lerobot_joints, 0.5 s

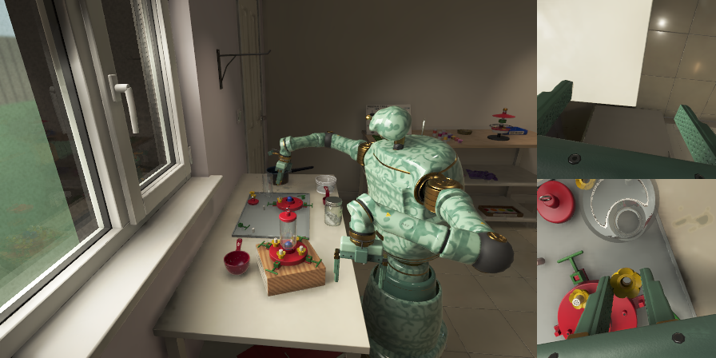R joints 107 81 -88 109 114 -104 -91, 494 -462 915, 21 -11 -97, -49 -87 -1, 30. L joints 100 73 -76 117 132 -127 151, 460 380 934, 6 11 -99, -90 44 0, 110. Torso joints 214. Base. Camera 826 1015 1525, -17 -91 -37, -98 20 -4
{"right_j1.pos": 106.7, "right_j2.pos": 81.5, "right_j3.pos": -88.1, "right_j4.pos": 108.8, "right_j5.pos": 113.6, "right_j6.pos": -104.3, "right_j7.pos": -90.5, "right_grip.pos": 27, "left_j1.pos": 100.1, "left_j2.pos": 73.3, "left_j3.pos": -75.9, "left_j4.pos": 117.1, "left_j5.pos": 131.8, "left_j6.pos": -127.3, "left_j7.pos": 151.5, "left_grip.pos": 100, "t1.pos": 213.6, "forward.pos": 0.0, "left.pos": 0.0, "turn_left.pos": 0.0}

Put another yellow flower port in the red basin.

{"right_j1.pos": 114.4, "right_j2.pos": 79.0, "right_j3.pos": -90.7, "right_j4.pos": 130.4, "right_j5.pos": 122.4, "right_j6.pos": -113.8, "right_j7.pos": -64.3, "right_grip.pos": 18, "left_j1.pos": 100.2, "left_j2.pos": 73.3, "left_j3.pos": -75.9, "left_j4.pos": 117.1, "left_j5.pos": 131.9, "left_j6.pos": -127.3, "left_j7.pos": 151.5, "left_grip.pos": 100, "t1.pos": 213.3, "forward.pos": -0.1, "left.pos": 0.0, "turn_left.pos": 0.0}
